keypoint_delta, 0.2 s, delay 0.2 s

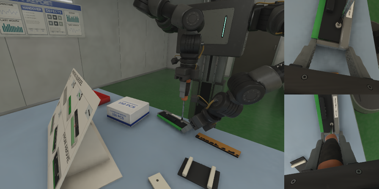R 188 227 593, 0 100 0, 74 0 68, 29. L 214 374 551, -35 79 50, 82 1 57, 58. Base. Camera 392, 0 36 93, 100 0 0

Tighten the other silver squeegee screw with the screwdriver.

R498500498538499512460500486 L500500500492500494508501506 B500500500
